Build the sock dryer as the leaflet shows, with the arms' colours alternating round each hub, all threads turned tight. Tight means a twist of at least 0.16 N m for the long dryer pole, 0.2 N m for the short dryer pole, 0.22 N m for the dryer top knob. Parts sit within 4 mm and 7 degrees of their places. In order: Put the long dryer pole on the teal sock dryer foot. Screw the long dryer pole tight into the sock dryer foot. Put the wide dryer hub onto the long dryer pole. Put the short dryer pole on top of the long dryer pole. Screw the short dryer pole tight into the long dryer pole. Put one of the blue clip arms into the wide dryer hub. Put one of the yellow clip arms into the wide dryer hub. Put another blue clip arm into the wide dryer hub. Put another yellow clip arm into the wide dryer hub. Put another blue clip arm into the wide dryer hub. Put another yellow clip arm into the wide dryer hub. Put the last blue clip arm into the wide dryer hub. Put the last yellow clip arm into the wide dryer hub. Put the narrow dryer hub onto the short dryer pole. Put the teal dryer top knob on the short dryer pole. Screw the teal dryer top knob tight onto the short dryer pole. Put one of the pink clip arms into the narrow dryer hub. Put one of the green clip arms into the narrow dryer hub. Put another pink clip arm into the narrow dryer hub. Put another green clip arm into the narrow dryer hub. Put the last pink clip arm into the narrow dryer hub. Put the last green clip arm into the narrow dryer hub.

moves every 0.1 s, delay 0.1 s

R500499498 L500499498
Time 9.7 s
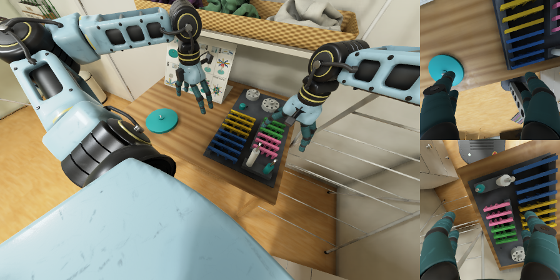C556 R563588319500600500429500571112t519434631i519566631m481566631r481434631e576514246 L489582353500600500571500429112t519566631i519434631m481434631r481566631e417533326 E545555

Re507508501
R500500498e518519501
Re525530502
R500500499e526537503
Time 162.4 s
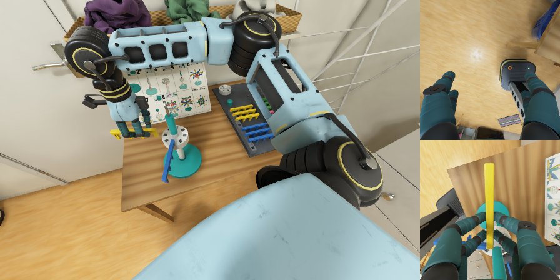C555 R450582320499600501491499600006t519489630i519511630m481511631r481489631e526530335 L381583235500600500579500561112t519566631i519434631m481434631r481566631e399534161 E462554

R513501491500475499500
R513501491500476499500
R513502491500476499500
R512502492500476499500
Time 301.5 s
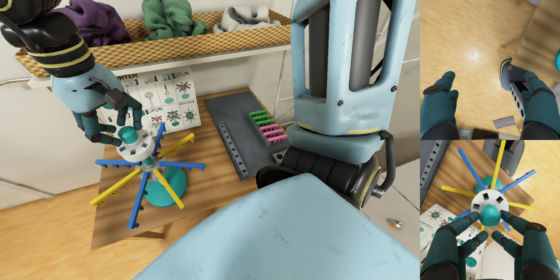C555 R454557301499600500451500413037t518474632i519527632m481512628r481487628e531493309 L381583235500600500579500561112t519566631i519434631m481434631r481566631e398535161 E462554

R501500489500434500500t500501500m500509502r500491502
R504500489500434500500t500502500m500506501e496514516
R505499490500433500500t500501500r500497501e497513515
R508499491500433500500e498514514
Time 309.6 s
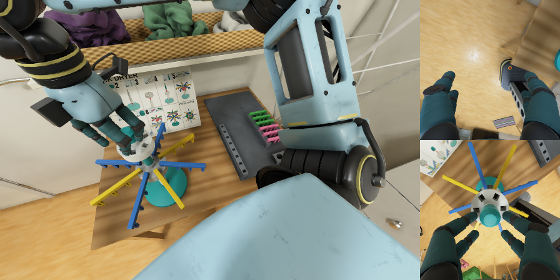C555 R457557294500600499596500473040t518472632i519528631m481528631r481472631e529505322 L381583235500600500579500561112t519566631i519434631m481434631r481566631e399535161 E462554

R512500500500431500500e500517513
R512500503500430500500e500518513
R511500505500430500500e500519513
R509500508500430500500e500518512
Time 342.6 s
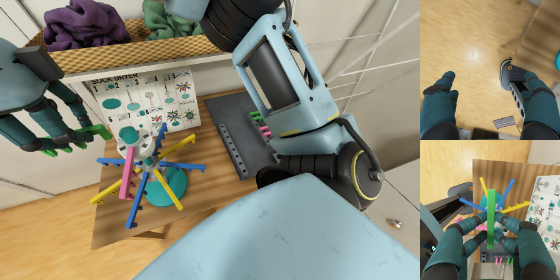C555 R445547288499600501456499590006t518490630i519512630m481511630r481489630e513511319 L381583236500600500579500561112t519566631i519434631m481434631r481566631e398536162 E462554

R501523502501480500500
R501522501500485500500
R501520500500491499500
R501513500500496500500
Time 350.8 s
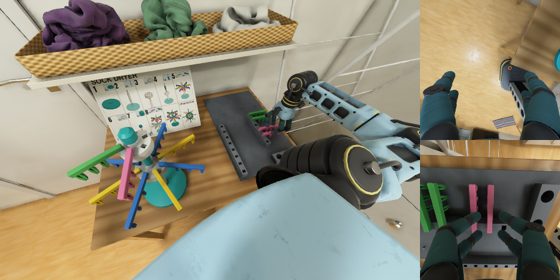C555 R577622357493600498532500405028t518478631i519522631m481522631r481478630e611565288 L381583235500600500579500561112t519566631i519434631m481434631r481566631e398535161 E462554

R502513500
hold
hold
R500500499
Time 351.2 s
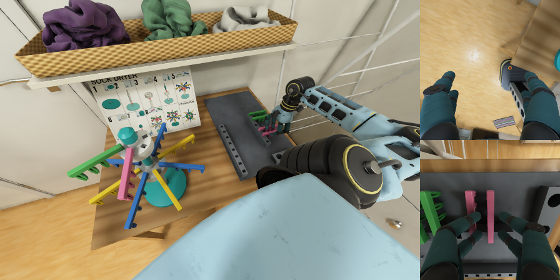C555 R578626358494600498530500405028t518478631i519522631m481522631r481478630e611565289 L381583235500600500579500561112t519566631i519434631m481434631r481566631e398535161 E462554

hold
hold
hold
hold
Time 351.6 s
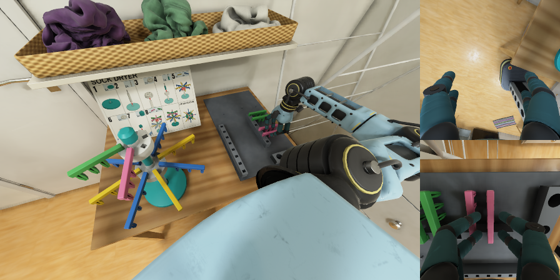C555 R578626358494600498530500405028t518478631i519522631m481522631r481478630e611565289 L381583235500600500579500561112t519566631i519434631m481434631r481566631e398535161 E462554

hold
R499499499
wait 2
R500500499
hold
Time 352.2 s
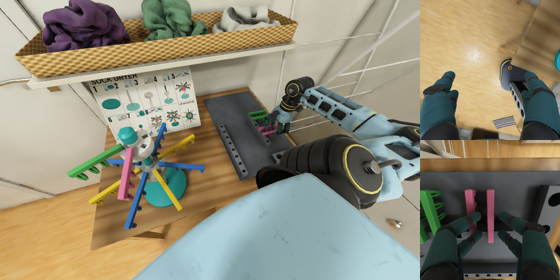C555 R577626358494600498530500405028t518478631i519522631m481522631r481478630e611565289 L381583235500600500579500561112t519566631i519434631m481434631r481566631e398535161 E462554

hold
R500503499t500502500i500497500m500497500r500502500
R500507498t500504500i500496500m500496500r500503500
R500510498i500496500m500496500
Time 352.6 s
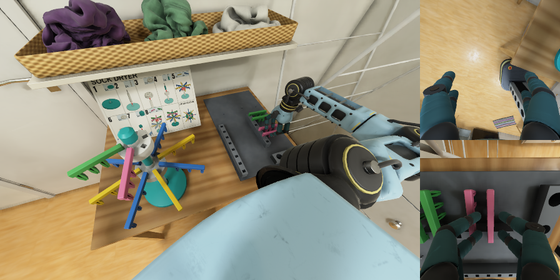C555 R577627358494600498530500405026t518479631i519521631m481521631r481479630e611565289 L381583235500600500579500561112t519566631i519434631m481434631r481566631e398535161 E462554

R500510499t500504500i500496500m500496500r500503500
R500507499t500504501i500496501m500496501r500503501e500504498
Ri500496501m500496501r500503501
Rt500504500i500495500m500495500r500503501
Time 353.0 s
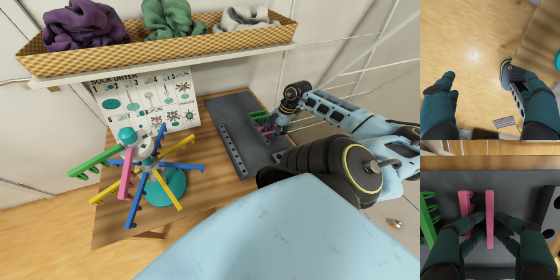C555 R577630357494600498530500405017t518484631i519517631m481517631r481483630e611565289 L381583236500600500579500561112t519566631i519434631m481434631r481566631e398535161 E462554

R500499500t500505500i500494500m500494500r500504501
R500492500t500505500r500504501
R500485500t500501500i500498500m500498500r500501500
R497481498500498500500t500508496i500486493m500486493r500513494
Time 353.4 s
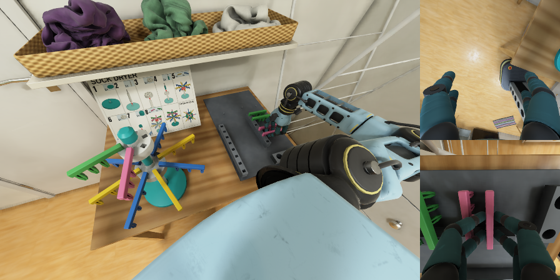C555 R577629357494600498530500405009t518487632i519513632m481513632r481487632e611565289 L381583235500600500579500561112t519566631i519434631m481434631r481566631e398535161 E462554

R492479497501496500500t500515492i500475486m500475486r500523487
R483478495501491500500t500515492
R474478493501487500500i500478488e499499505
R465476490501482500500t500516492i500475486m500475486r500524487e497498511
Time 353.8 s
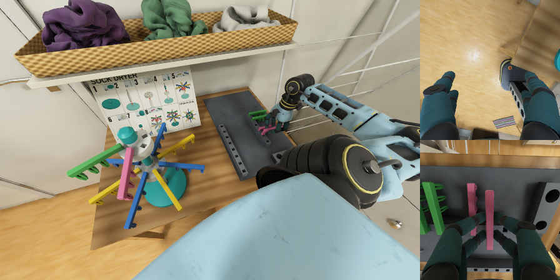C555 R575622357494600498535501406006t518489630i519511631m481511631r481488631e611564289 L381583235500600500579500561112t519566631i519434631m481434631r481566631e398535161 E462554

R459475488501480500500t500517491i500473484m500473484r500526485e496497515
R456474488501478501500t500518491i500472483m500472483r500527484e496493518
R456474487501478501500e494493521
R456474487501477501500i500471482m500471482e492491524
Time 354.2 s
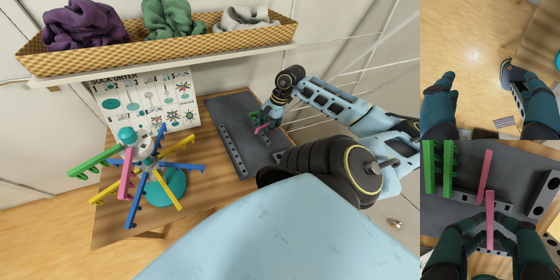C555 R561613353495600499556502417006t518489630i519511631m481511631r481489630e610563293 L381583235500600500579500561112t519566631i519434631m481434631r481566631e398535161 E462554

R456474487501477501500e490490527
R456474488501477501500
R456475488501478501500
R456475488501478500500
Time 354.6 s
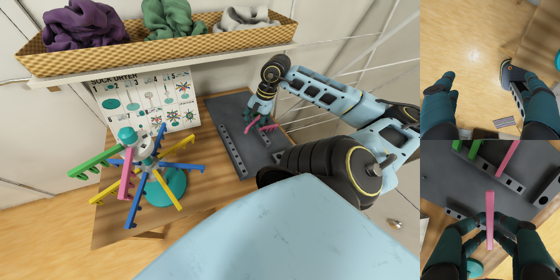C555 R545604349495600499577503436006t518489630i519511631m481510631r481489630e607559302 L381583235500600500579500561112t519566631i519434631m481434631r481566631e398535161 E462554

R456475487501478500500
R455475487501477501500
R455475487501477501500
R455475487501477501500
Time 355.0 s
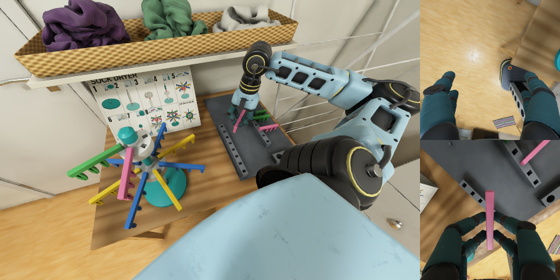C555 R529595345496600499591503459005t518489630i519511631m481510631r481489630e601552314 L381583235500600500579500561112t519566631i519434631m481434631r481566631e398535161 E462554

R456475487501478501500
R456476487501478501500e467471526
R455476488500478501500
R455476488501477501500
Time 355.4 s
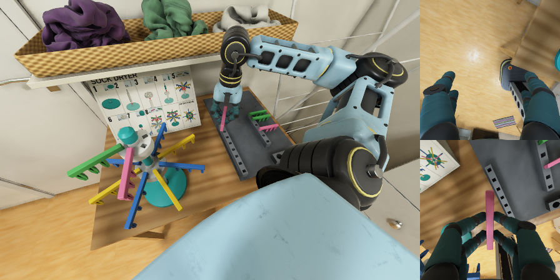C555 R513587341496600499599504486005t518489630i519511631m481510631r481489630e590543325 L381583235500600500579500561112t519566631i519434631m481434631r481566631e398535161 E462554

R455476487501477501500
R455476487501478501500
R455476487501478500500
R455476486501478500500
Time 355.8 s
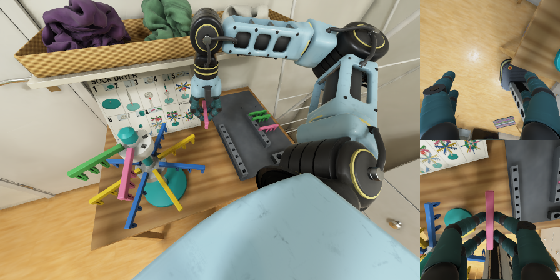C555 R497579336497600499599504514005t518489630i519511631m481510631r481489630e575533332 L381583235500600500579500561112t519566631i519434631m481434631r481566631e398535161 E462554

R455477486501477501500e454476505
R455477486500477501500
R456477486501478501500
R456478485501478500500
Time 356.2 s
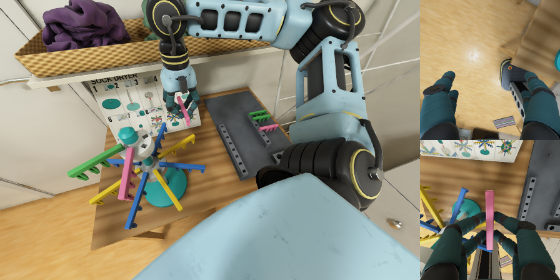C555 R479569331497600499590503544005t518489630i519511631m481510631r481489630e554523335 L381583235500600500579500561112t519566631i519434631m481434631r481566631e398535161 E462554

R455479484501478500500
R454480482501478500500r500528483
R455482481501478500500
R457483478501478500500
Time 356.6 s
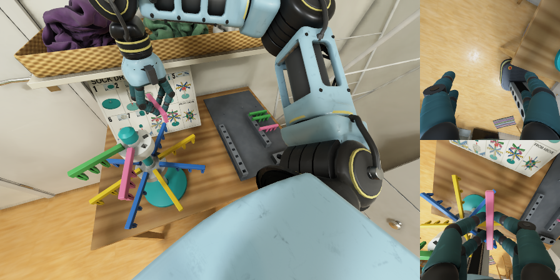C555 R464563327499600500576501564005t518489630i519511631m481510631r481489630e541519334 L381583235500600500579500561112t519566631i519434631m481434631r481566631e398535161 E462554

R460484474501477500500
R465486469501478500500
R472488464501479499500e464492480
R480493463501482499500e472493481
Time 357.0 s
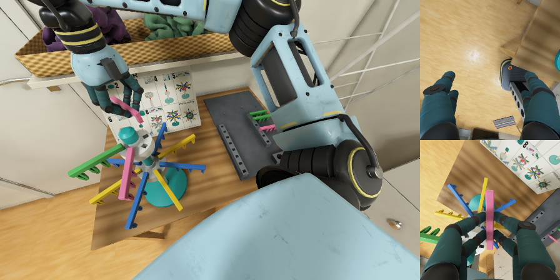C555 R449557318500600500556500583005t518489630i519511631m481510631r481489630e524517328 L381583235500600500579500561112t519566631i519434631m481434631r481566631e399535161 E462554

R487496466500485499500
R493503476500489500500
R497507486500494500500
R500507494500497500500
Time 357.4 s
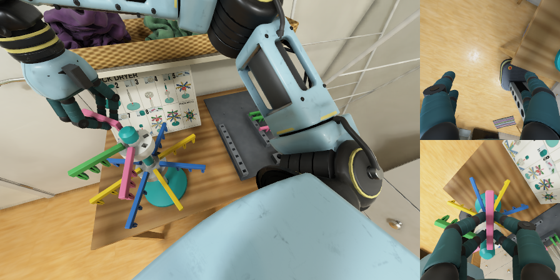C555 R443555306502600501538498592005t518489630i519511631m481510631r481489630e516515323 L381583235500600500579500561112t519566631i519434631m481434631r481566631e399535161 E462554

hold
R502501499
hold
hold
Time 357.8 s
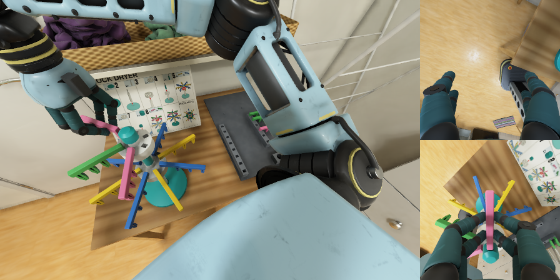C555 R442557304502600501536498593005t518489630i519511631m481510631r481489630e515515323 L381583235500600500579500561112t519566631i519434631m481434631r481566631e398535161 E462554

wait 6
R503499500
hold
hold
hold
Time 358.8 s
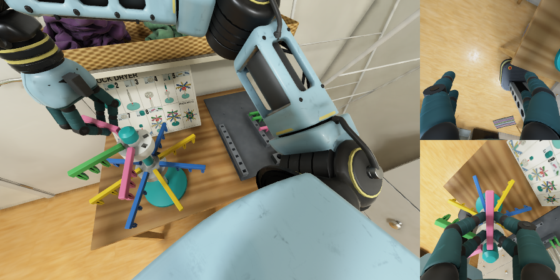C555 R443557304502600501536498593005t518489630i519511631m481510631r481489630e515515323 L381583235500600500579500561112t519566631i519434631m481434631r481566631e398535161 E462554

hold
R501500501
R501501501499500498500
R501502502
R501503501499500498500
R501503500
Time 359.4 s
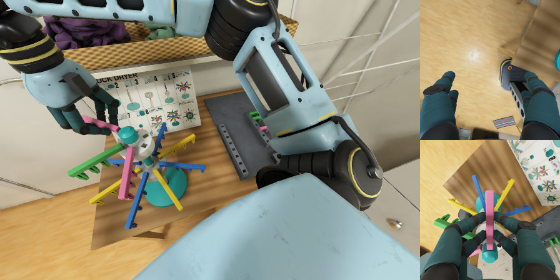C555 R443557305503600501536498593005t518489630i519511631m481510631r481489630e514516323 L381583235500600500579500561112t519566631i519434631m481434631r481566631e398535161 E462554

R502503500
R502503500t500517492m500470481
R502503500
R501503500
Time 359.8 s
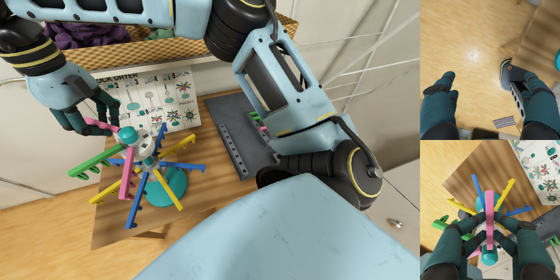C555 R443559305504600500536498593006t518489630i519511631m481510631r481489630e514516323 L381583235500600500579500561112t519566631i519434631m481434631r481566631e399535161 E462554

R501502500
R501502500
R502502499
R502504499
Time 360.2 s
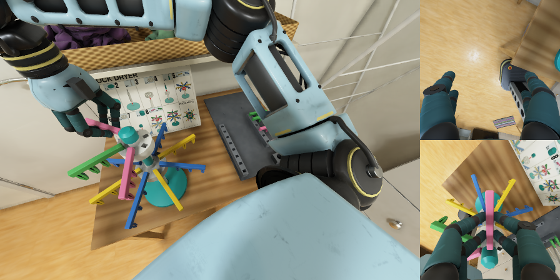C555 R443560305504600500536498593006t518489630i519511631m481510631r481489630e514517323 L381583235500600500579500561112t519566631i519434631m481434631r481566631e399535161 E462554

R502505500
R502506500
R502506500
R502506500
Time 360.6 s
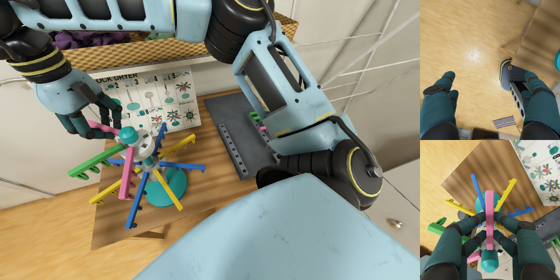C555 R443562305504600500536498593006t518489630i519511631m481510631r481489630e514518324 L381583235500600500579500561112t519566631i519434631m481434631r481566631e399535161 E462554

R502506500
R502505500
hold
hold
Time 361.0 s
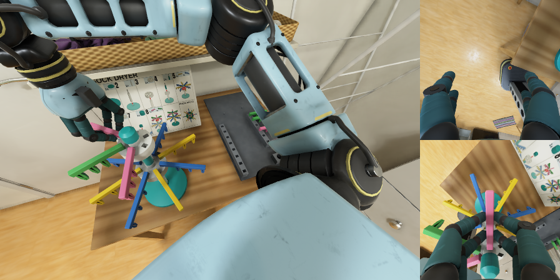C555 R443564305504600500536498593006t518489630i519511631m481510631r481489630e514518325 L381583235500600500579500561112t519566631i519434631m481434631r481566631e399535161 E462554

hold
Rt500513494i500477487m500477487r500522488
R501499500t500504499i500492497m500492497r500508497
Rt500499500i500501500m500501500r500499500
Rt500497500i500503500m500503500r500497500
R502498499t500495500i500505500m500505500r500496500
R502497499t500491500i500510500m500511500r500491500
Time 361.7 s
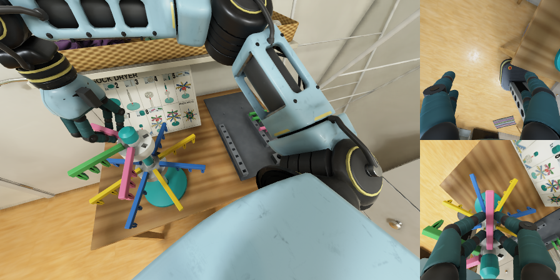C555 R443564305504600500536498593013t518485630i519514631m481514631r481485631e514518324 L381583235500600500579500561112t519566631i519434631m481434631r481566631e398535161 E462554

R502489499t500493500m500509500
R502481501i500505500m500506500r500495500
R505478505500503501500i500502500m500502500
R510481512500508501500
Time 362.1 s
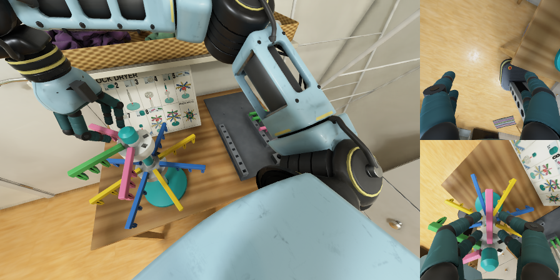C555 R443559306504600500536498593027t518478631i519522631m481522631r481478631e514517324 L381583235500600500579500561112t519566631i519434631m481434631r481566631e399535161 E462554

R519488523500516502500
R528495534500523502500t500500501
R540505542500528502500e545501521
R549514544500531502500e555505522
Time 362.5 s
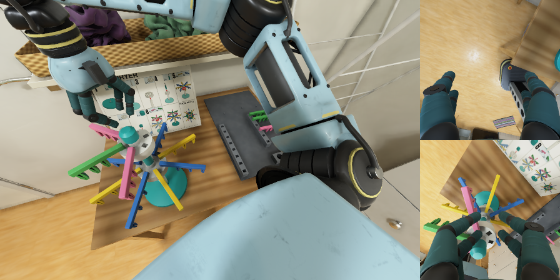C555 R451557316501600499558500581028t518478631i519522631m481522631r481478631e525516329 L381583235500600500579500561112t519566631i519434631m481434631r481566631e399535161 E462554

R556523542500531502500e561510521
R559529538500529501500e564517518
R561534535499527501500e564521513
R562536533499526501500
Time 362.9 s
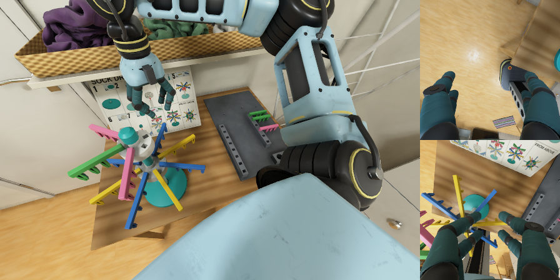C555 R469565329499600499581502558028t518478631i519522631m481522631r481478631e542519334 L381583235500600500579500561112t519566631i519434631m481434631r481566631e398535161 E462554

R562537532499527500500
R563536532499529500500
R563535532499531500500
R563534532499532500500
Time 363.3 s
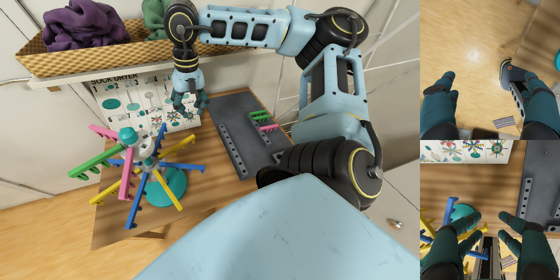C555 R490578340496600498596504527028t518478631i519522631m481522631r481478631e565529335 L381583235500600500579500561112t519566631i519434631m481434631r481566631e398535161 E462554

R563534533499532499500
R563534533499533499500
R563533534499534499500
R563532534499535499500
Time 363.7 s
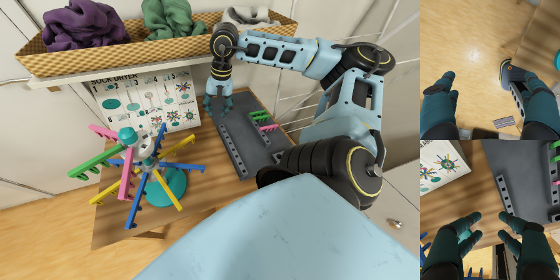C555 R512590352495600498599505487028t518478631i519522631m481522631r481478631e585541329 L381583235500600500579500561112t519566631i519434631m481434631r481566631e398535161 E462554

R564532534499535499500
R564532534499536499500
R564532534499536499500
R564532534499536498500e514515481
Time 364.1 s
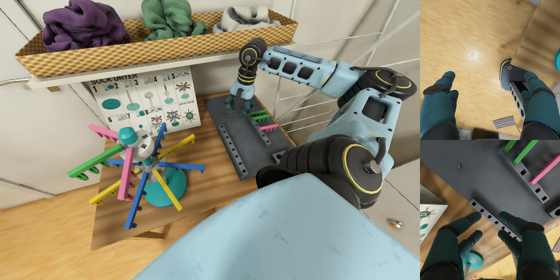C555 R534601363494600497584504446028t518478631i519522631m481522631r481478631e597550319 L381583235500600500579500561112t519566631i519434631m481434631r481566631e398535161 E462554

R563532534499535498500e510512487 Le500500500
R561532534498534499500e506509491
R557530531499532499500
R550528527499528499500
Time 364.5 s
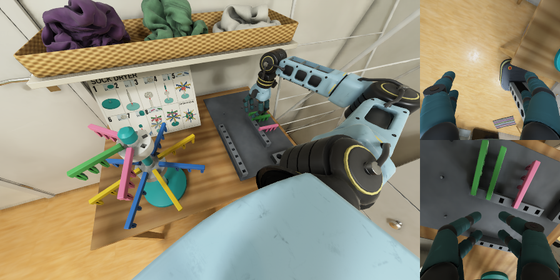C555 R556613375493600497554501416028t518478631i519522631m481522631r481478631e601554313 L381583235500600500579500561112t519566631i519434631m481434631r481566631e398535161 E462554

R539524520500521498500
R527521514500515498500
R515520508
R506519503
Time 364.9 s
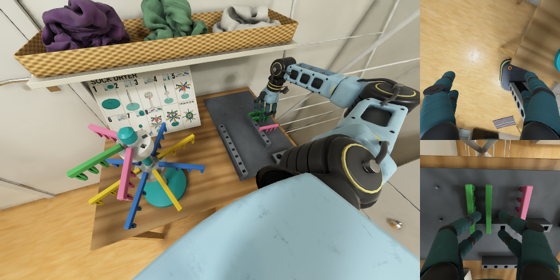C555 R569622382493600497531499405028t518478631i519522631m481522631r481478631e601554313 L381583235500600500579500561112t519566631i519434631m481434631r481566631e398535161 E462554

R502513501501501500500
hold
hold
hold
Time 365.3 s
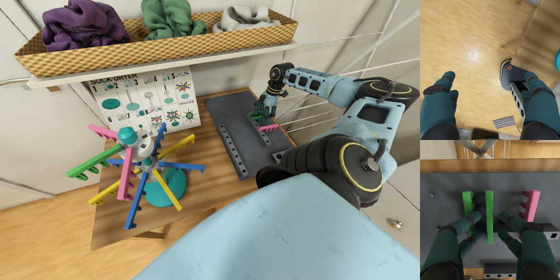C555 R570626383493600498530500405028t518478631i519522631m481522631r481478631e600553314 L381583235500600500579500561112t519566631i519434631m481434631r481566631e398535161 E462554

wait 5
R499499498
hold
hold
hold
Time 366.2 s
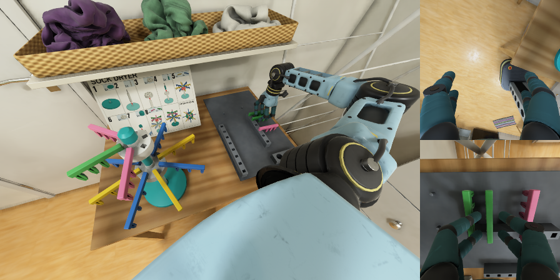C555 R570626383493600498530500405028t518478631i519522631m481522631r481478631e600553314 L381583235500600500579500561112t519566631i519434631m481434631r481566631e398535161 E462554

R498503499t500506500i500495500m500495500r500504500
R498507498
R498510498t500506500i500495500m500495500r500504501
R499509499t500506500i500495500m500495500r500504501
Rt500506500i500495500m500495500r500505500
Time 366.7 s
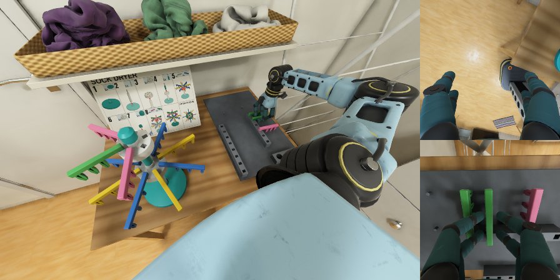C555 R569629382493600498530500405016t518485632i519517631m481517631r481482631e600553315 L381583235500600500579500561112t519566631i519434631m481434631r481566631e398535161 E462554

R500502499i500495500m500495500r500506500
Ri500495500m500495500r500506500
R501499499t500505498i500493498m500494498r500506498
R501493499t500512494i500484492m500485492r500515492
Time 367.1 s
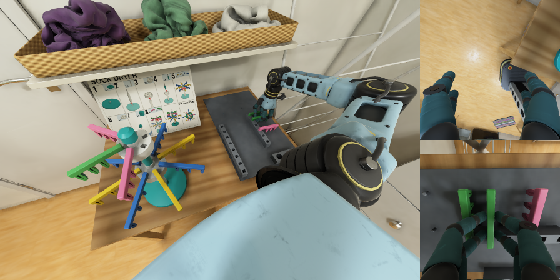C555 R569630382493600498530500405009t518488632i519514632m481513631r481487632e600553315 L381583235500600500579500561112t519566631i519434631m481434631r481566631e398535161 E462554

R500485499500499500500t500516492i500479489m500480489r500520489
R497474497500498500500t500513494i500482491m500483492r500517492
R492467494500497500500t500513494i500480490m500482491r500517491
R482462488501493499500t500515493i500478489m500480490r500519490
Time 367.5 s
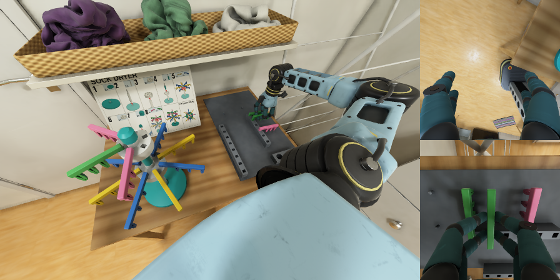C555 R568624382493600498531500405006t518490631i519512631m481512630r481489630e601553313 L381583235500600500579500561112t519566631i519434631m481434631r481566631e398535161 E462554

R471460482501489499500i500478488
R461460477501486499500r500520490
R456462474500484499500
R453463473500482499500
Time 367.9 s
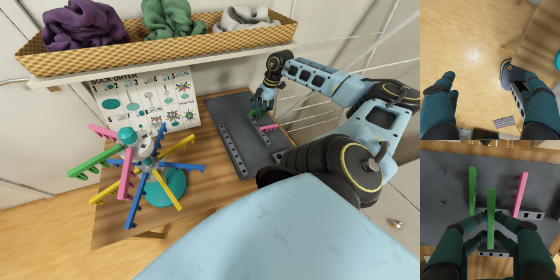C555 R560612377495600499541501409006t518490631i519512631m481512630r481489630e602553312 L381583235500600500579500561112t519566631i519434631m481434631r481566631e398535161 E462554

R453463473500482499500
R452463473500482499500i500477488m500479489
R452463473500482500500
R452464474500481500500
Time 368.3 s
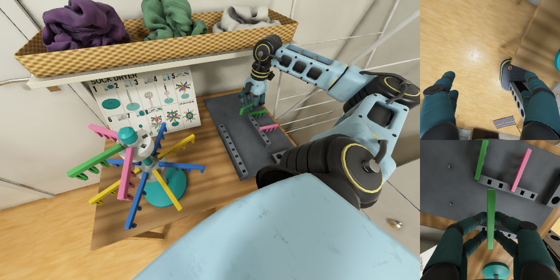C555 R543599368497600499560501420006t518490631i519512631m481512630r481489630e600551316 L381583235500600500579500561112t519566631i519434631m481434631r481566631e398535161 E462554

R452463474500481500500
R451464474500481500500
R451464473499482500500e470476523
R451466472499482500500e469473521
